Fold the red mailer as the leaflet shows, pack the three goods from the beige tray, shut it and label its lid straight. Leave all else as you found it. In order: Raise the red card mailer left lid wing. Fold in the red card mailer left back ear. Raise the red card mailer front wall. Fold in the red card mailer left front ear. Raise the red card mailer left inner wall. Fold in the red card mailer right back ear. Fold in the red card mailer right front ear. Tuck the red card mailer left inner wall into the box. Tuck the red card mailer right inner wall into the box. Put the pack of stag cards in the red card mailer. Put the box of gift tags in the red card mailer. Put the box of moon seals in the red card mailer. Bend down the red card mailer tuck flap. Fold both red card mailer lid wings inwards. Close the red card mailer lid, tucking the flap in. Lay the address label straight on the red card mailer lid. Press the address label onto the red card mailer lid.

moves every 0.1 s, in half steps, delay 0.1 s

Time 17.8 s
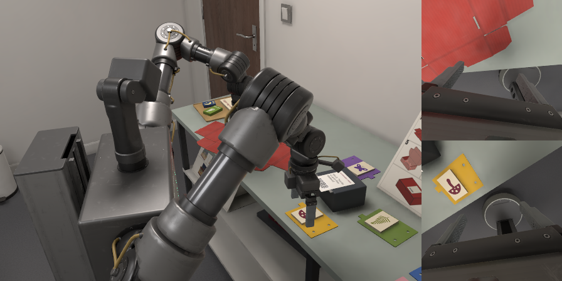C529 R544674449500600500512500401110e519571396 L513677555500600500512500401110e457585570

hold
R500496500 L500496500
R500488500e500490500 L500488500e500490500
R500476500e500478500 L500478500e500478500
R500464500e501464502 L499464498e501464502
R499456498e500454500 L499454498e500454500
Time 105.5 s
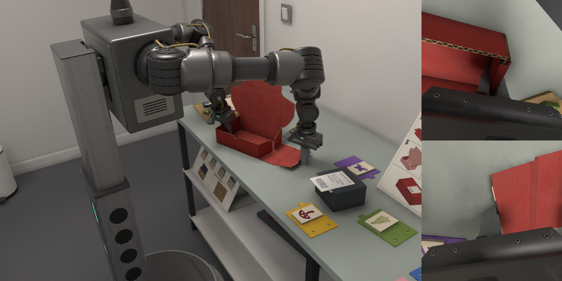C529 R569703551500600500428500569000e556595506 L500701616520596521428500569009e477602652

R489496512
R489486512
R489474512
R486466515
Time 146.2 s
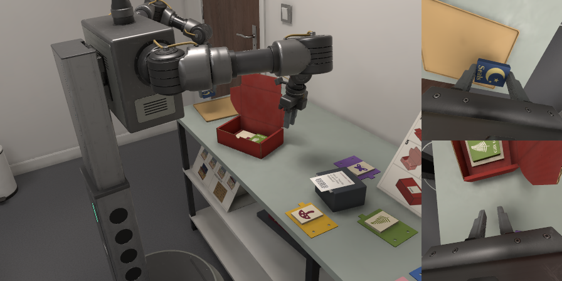C529 R555668563488599512568500573024e559582496 L479680675502600508410505457061e428581689

L492496360503460493500e570508474
L496496362503462493500e591504462
L503496362501464494500e617488444
Re500498500 L523498368502470496500e634486423
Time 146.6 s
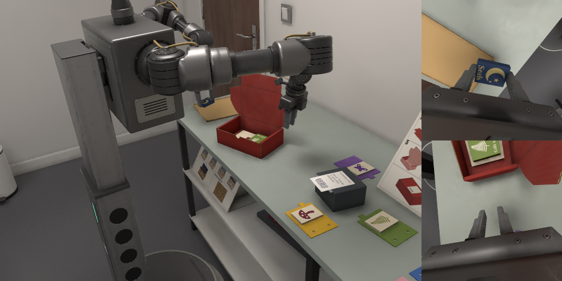C529 R555669563488599512568500573024e559583497 L478679649504599511423510437061e440582684

L549498377501478497500e635490410
L577502389502486499500e623504404
L594502400e610494398
L604504407e599482396
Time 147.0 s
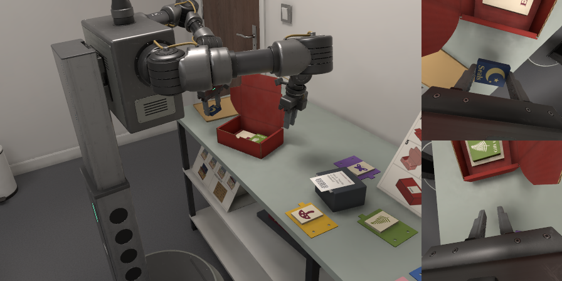C529 R555669562488599512568500573024e559582497 L488679627504599513433513427061e464581669

L603502410e586482395
L605502409e574494399
L597506415
L569500441
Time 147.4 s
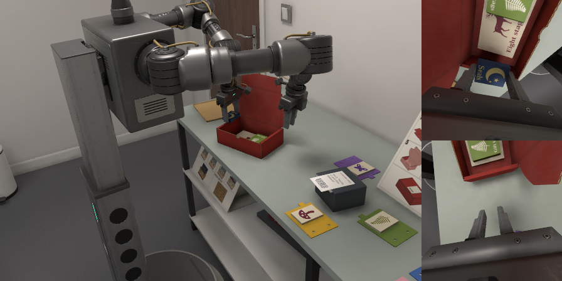C529 R555669562488599512568500573024e559582497 L507680610504599513433512427061e481579649

L531500474499500498500
hold
hold
hold
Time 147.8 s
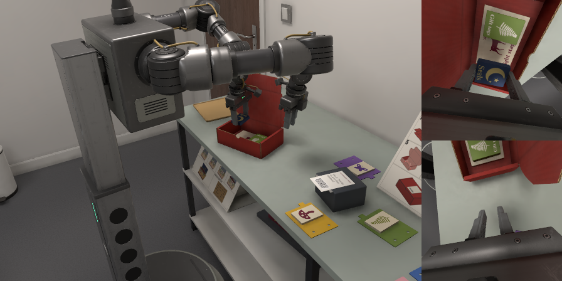C529 R555669562488599512568500573024e558582497 L514680604504599513433512427061e486580641

hold
L502532499497502502500
L501564502493502507500
L499586503490502510500
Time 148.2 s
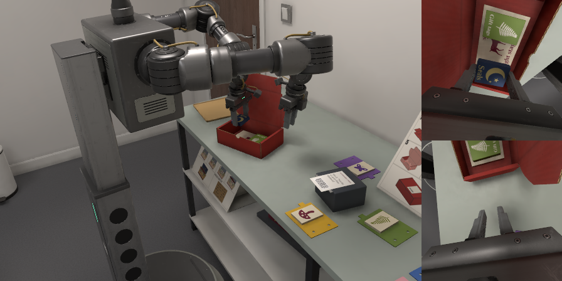C529 R555669562488599512568500573024e559582497 L514683604504599511432511427061e486581641

L499580503488500511500
L500560500491500508500
L500538500495500506500
L501522497
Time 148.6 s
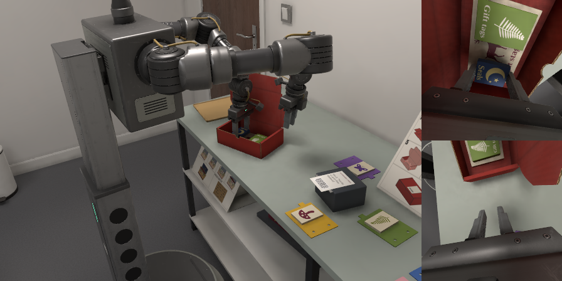C529 R555669563488599512568500573024e559582497 L514697605497600505432502427061e485593641

L499518498498500501500
hold
hold
hold
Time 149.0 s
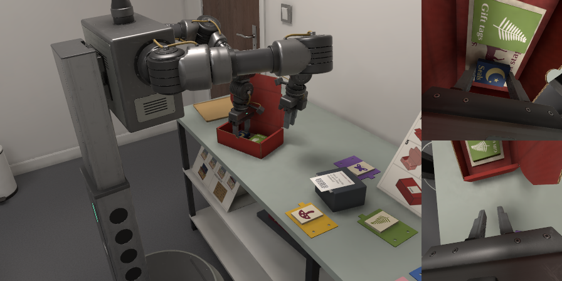C529 R555669563488599512568500573024e558582497 L514700605496600504432500427061e485596641

hold
R500500500500500500503 L498500501500500500511
hold
hold
L500500500
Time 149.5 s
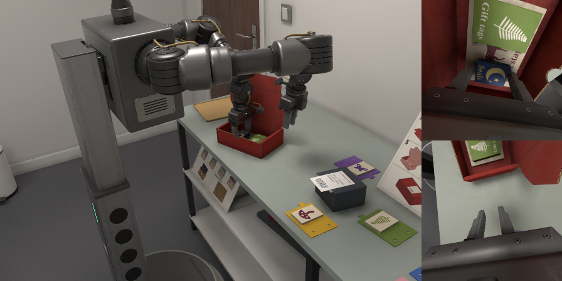C529 R555669563488599512568500573027e558582497 L514700605496600504432500427072e485596641

R504488509507500510500 L500476500502500496500e504476502
R512470528521502527500 L502436499509500492500
R522450546533502541500 L494406502509500484500
R526440552540502545500 L485404506500500478500
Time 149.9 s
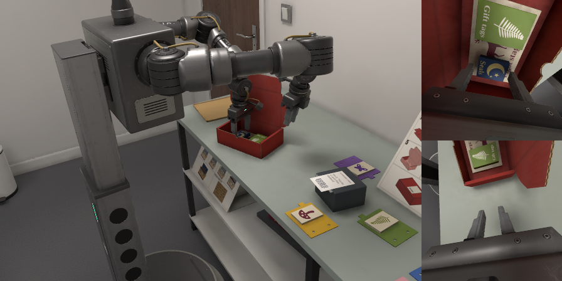C529 R557666566478596519569501573027e559583495 L514693605500600507432505427072e485592642

R526440552542502547500 L468434517485500474500
R526438555542502547500 L456464525468502471500
R525438558540502548500 L447488529457502469500e373522647
R521438556540502548500 L443496530454504468500
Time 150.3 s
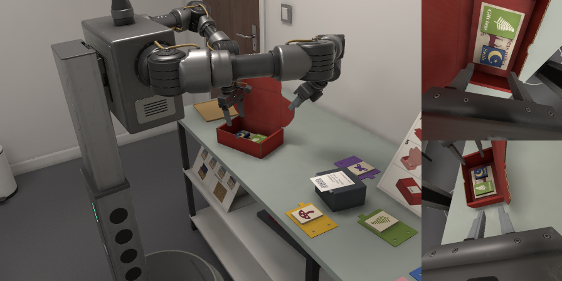C529 R562654575452577542569503573027e559585495 L508681607516599496432508427072e476584656

R516444552542502547500 L446502527455504470500
R507450549543502546500 L450512522459504472500
R492462544543502546500 L465516516471502479500
R479474544542502547500 L481512511485500489500
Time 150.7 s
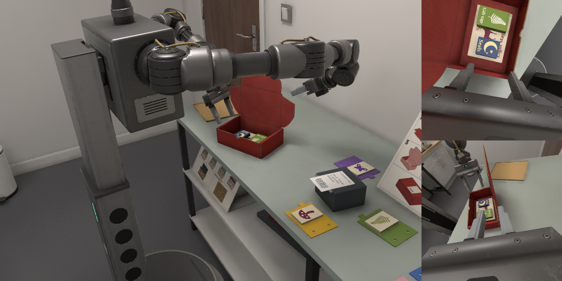C529 R564644585434546559568504573027e557588506 L498682612534589470432501427072e448593680

R468482541542504547500
R464488539543504548500
R469492529536504538500
R478496517520502523500
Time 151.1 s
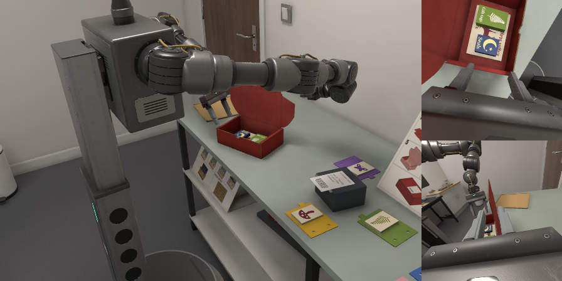C529 R559641593427508568568505573027e553601511 L497683613537587466432500427072e439597684

hold
hold
hold
hold
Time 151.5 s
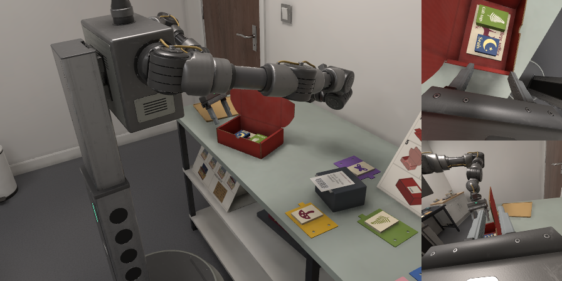C529 R557640594427500568568505573027e551607512 L497683613537587466432500427072e439597683

hold
R490500510 L499508498500500500494
R477500520500498500500 L499514498
R470500528 L499524498
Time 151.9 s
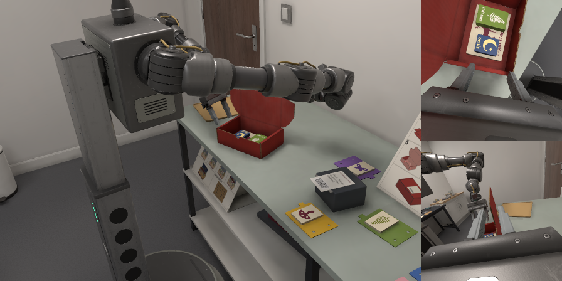C529 R556640595427500568568505573027e551607512 L497684613537587466432500427066e439597683

R472500526502498499500 L499526498
R481500518 L499522498
hold
L498510501
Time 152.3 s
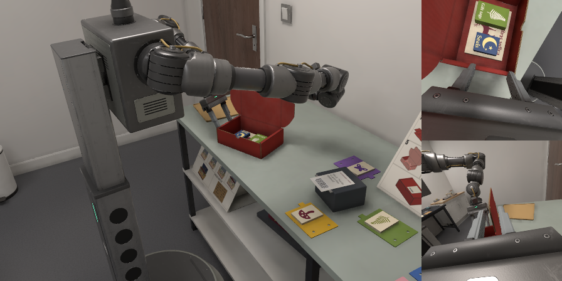C529 R551640599426500568568505574027e550608514 L497687613537586466432500427066e439600683

hold
hold
hold
R500500500500500500473
hold
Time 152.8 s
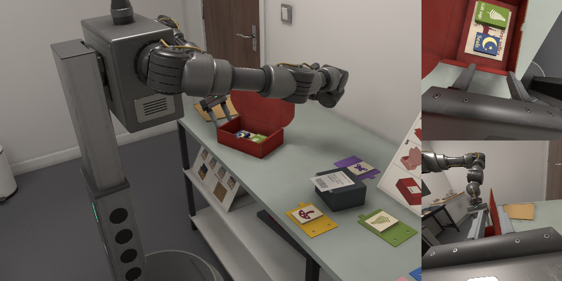C529 R551640599426500568568504574027e550608514 L497687613537586466432500427066e438600683

hold
hold
hold
hold
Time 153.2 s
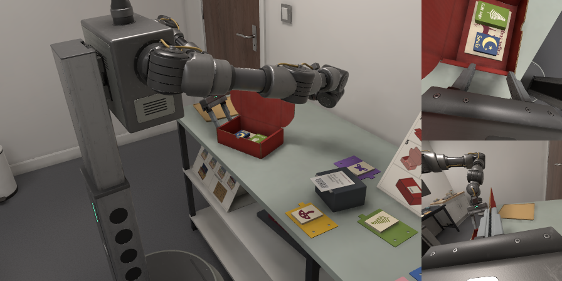C529 R551640599426500568568504573002e550608514 L497687613537586466432500427066e438600683

R500500500503500498500
R493500493519500482500
R483502482538500464500
R474508472558500446500
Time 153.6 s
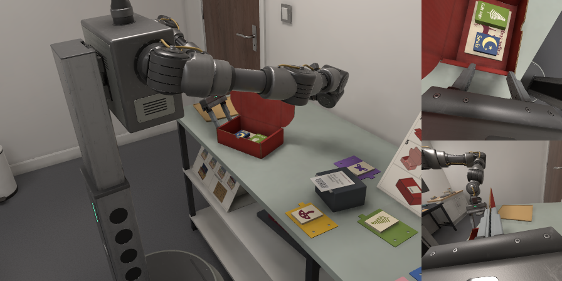C529 R550640599427500568568495573002e551609512 L497687613537586466432500427066e438600683

R470514467571500434500
R471522469580500426500 L500510500501500502500
R476528473584500421500
R483536478584500418500
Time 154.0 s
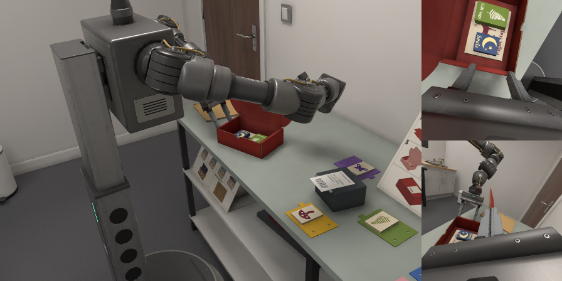C529 R545642593427499568554438557002e552615497 L497687613537586466432500427066e438600683

R487538485583500419500
R493542490583500419500
R497544495584502421500
R502544503582502422500
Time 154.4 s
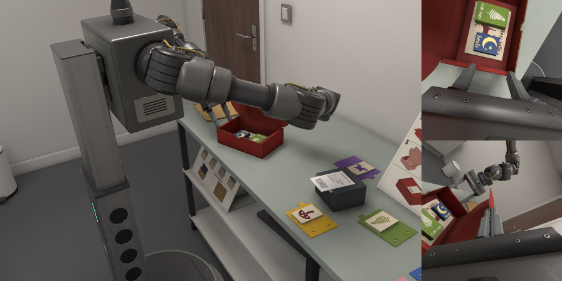C529 R542649590426499567511401512002e552618491 L497687613537586466432500427066e438600683

R507542507584502421500
R512540514583502419500
R515536519582502422500
R517528522577502428500
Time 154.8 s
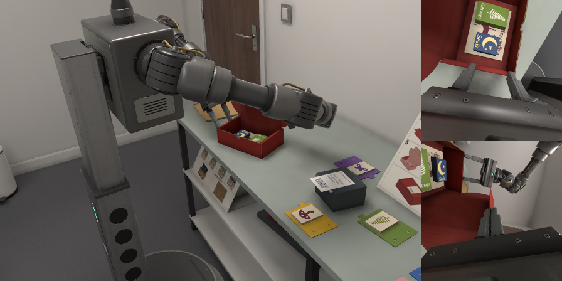C529 R543657590426500567464416460002e551619493 L497687613537586466432500427066e438600683

R518522519566502438500
R513514515544502458500
R506506508518502483500
R496492498474502525500
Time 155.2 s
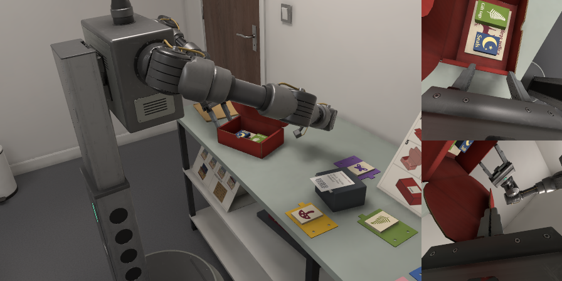C529 R546660593426500567440453435002e549622500 L497687613537586466432500427066e438600683

R488480489437502560500
R485468486411502583500
R488460489404500590500
R496454498402500594500
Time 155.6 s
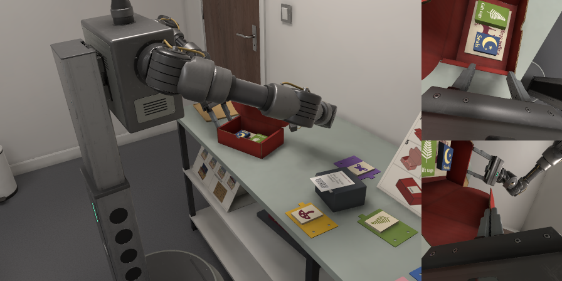C529 R544656591427500568465414463002e551619495 L497687613537586466432500427066e438600683

R502454503406500589500
R503470505435500561500
R502486503
R501500502493500507500
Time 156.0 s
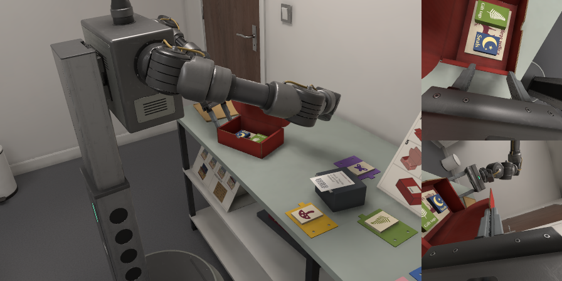C529 R544649591427500568512401513002e552617493 L497687613537586466432500427066e438600683

hold
R499502503
hold
R499502503499500498540
R499502503499500498540
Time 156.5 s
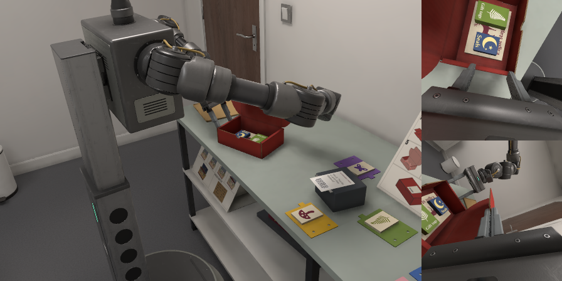C529 R544649591427500568513402514002e552617493 L497687613537586466432500427066e438600683

R499502503500500500540
R501500502502500499540
R503500501502500499531
hold
